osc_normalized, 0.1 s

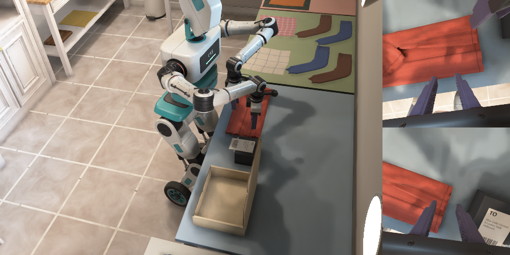R 437 -104 102, -6 5 -100, 40 -91 -6, 46. L 298 -25 112, 1 5 -100, 18 -98 -5, 42. Base. Camera 953 -1439 1452, -40 60 -69, 86 50 -7

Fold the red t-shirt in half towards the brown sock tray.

[0.010, 0.009, -0.023, 0.004, 0.005, -0.041, 0.28, 0.008, -0.068, -0.033, 0.006, -0.018, 0.012, 0.35, 0.000, 0.000, 0.000]
